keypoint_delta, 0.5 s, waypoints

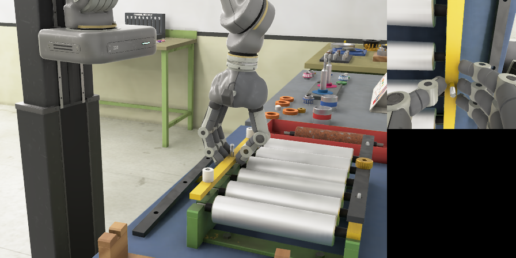R 83 325 912, -7 100 1, -92 -7 38, 14, tips 0 -19 175, 30 17 178, 0 18 177, -30 18 177. Base. Camera 1248, 0 29 96, 100 -1 0

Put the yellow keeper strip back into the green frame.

R499515500488499506513501495t500527487i500484493m500486494r500485494 B500500500
